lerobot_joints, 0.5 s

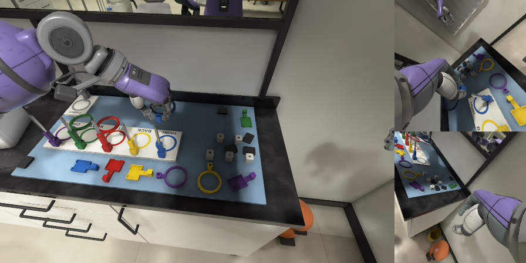R joints 49 110 -45 121 116 -42 -25, 345 -372 204, 0 0 -100, 84 54 0, 17, tips 15 24 124, 15 69 125, 7 44 74, -10 40 66. L joints 80 61 -63 118 95 -64 -36, 414 135 188, 21 1 -98, -8 100 -1, 3, tips 15 -34 124, 16 -58 125, 7 -45 63, -10 -43 56. Torso joints 519. Base. Head 6 49. Camera 105 8 497, 65 7 -75, 10 -99 0
{"right_j1.pos": 49.0, "right_j2.pos": 110.0, "right_j3.pos": -44.8, "right_j4.pos": 120.6, "right_j5.pos": 116.0, "right_j6.pos": -41.6, "right_j7.pos": -24.7, "right_grip.pos": 18, "right_thumb_x.pos": 14.8, "right_thumb_y.pos": 24.4, "right_thumb_z.pos": 124.3, "right_index_x.pos": 15.3, "right_index_y.pos": 69.2, "right_index_z.pos": 125.4, "right_middle_x.pos": 6.5, "right_middle_y.pos": 43.5, "right_middle_z.pos": 74.1, "right_ring_x.pos": -9.9, "right_ring_y.pos": 40.2, "right_ring_z.pos": 65.9, "left_j1.pos": 80.3, "left_j2.pos": 60.5, "left_j3.pos": -62.6, "left_j4.pos": 118.3, "left_j5.pos": 94.7, "left_j6.pos": -64.2, "left_j7.pos": -36.3, "left_grip.pos": 3, "left_thumb_x.pos": 15.2, "left_thumb_y.pos": -33.8, "left_thumb_z.pos": 124.1, "left_index_x.pos": 16.5, "left_index_y.pos": -58.2, "left_index_z.pos": 125.4, "left_middle_x.pos": 6.8, "left_middle_y.pos": -45.0, "left_middle_z.pos": 63.0, "left_ring_x.pos": -10.1, "left_ring_y.pos": -42.6, "left_ring_z.pos": 55.7, "t1.pos": 518.6, "forward.pos": 0.0, "left.pos": 0.0, "turn_left.pos": 0.0, "pan.pos": 5.9, "tilt.pos": 48.9}

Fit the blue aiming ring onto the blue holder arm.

{"right_j1.pos": 48.9, "right_j2.pos": 110.0, "right_j3.pos": -44.7, "right_j4.pos": 120.6, "right_j5.pos": 115.9, "right_j6.pos": -41.6, "right_j7.pos": -24.6, "right_grip.pos": 18, "right_thumb_x.pos": 14.8, "right_thumb_y.pos": 24.4, "right_thumb_z.pos": 124.3, "right_index_x.pos": 15.2, "right_index_y.pos": 69.0, "right_index_z.pos": 125.4, "right_middle_x.pos": 6.5, "right_middle_y.pos": 43.6, "right_middle_z.pos": 74.3, "right_ring_x.pos": -9.9, "right_ring_y.pos": 40.2, "right_ring_z.pos": 66.0, "left_j1.pos": 77.8, "left_j2.pos": 62.4, "left_j3.pos": -62.1, "left_j4.pos": 117.4, "left_j5.pos": 98.7, "left_j6.pos": -64.0, "left_j7.pos": -45.1, "left_grip.pos": 0, "left_thumb_x.pos": 17.0, "left_thumb_y.pos": -49.8, "left_thumb_z.pos": 119.0, "left_index_x.pos": 18.7, "left_index_y.pos": -43.0, "left_index_z.pos": 119.4, "left_middle_x.pos": 6.8, "left_middle_y.pos": -45.1, "left_middle_z.pos": 63.0, "left_ring_x.pos": -10.1, "left_ring_y.pos": -42.6, "left_ring_z.pos": 55.7, "t1.pos": 518.6, "forward.pos": 0.1, "left.pos": 0.0, "turn_left.pos": 0.0, "pan.pos": 5.8, "tilt.pos": 48.7}
